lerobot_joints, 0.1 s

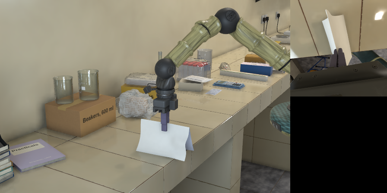R joints 28 50 40 88 -36 55 -118, 612 -43 97, 0 1 -100, -63 -77 -1, 2. Torso joints 781. Camera 973 1325 638, -20 -94 -28, -98 21 -1
{"j1.pos": 28.3, "j2.pos": 49.9, "j3.pos": 39.6, "j4.pos": 88.3, "j5.pos": -35.9, "j6.pos": 54.8, "j7.pos": -118.4, "grip.pos": 2, "t1.pos": 780.6}

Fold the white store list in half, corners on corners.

{"j1.pos": 28.3, "j2.pos": 49.9, "j3.pos": 39.6, "j4.pos": 88.4, "j5.pos": -35.9, "j6.pos": 54.8, "j7.pos": -118.4, "grip.pos": 0, "t1.pos": 780.6}
